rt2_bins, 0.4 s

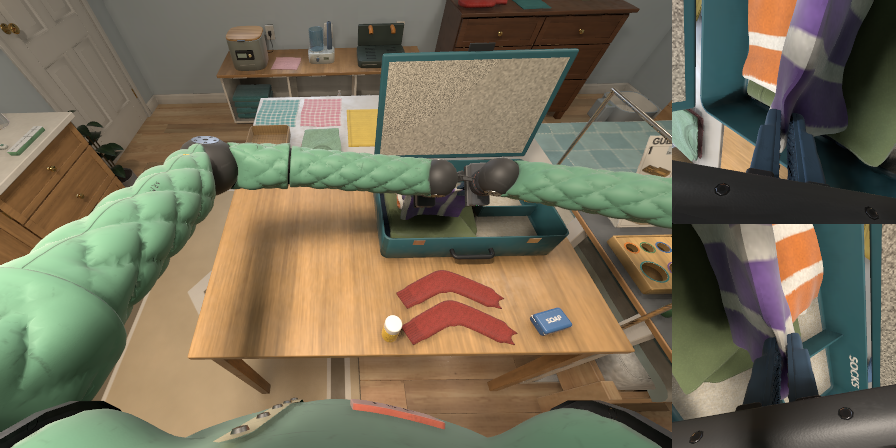R 752 -402 977, 59 0 -81, 81 1 59, 8. L 751 -260 975, 58 0 -81, -81 0 -58, 8. Base. Head 0 52. Camera 133 -34 1621, 61 2 -79, 0 -100 -2

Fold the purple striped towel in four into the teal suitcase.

0 143 128 138 129 120 128 242 143 128 137 128 120 128 243 128 128 128 128 128
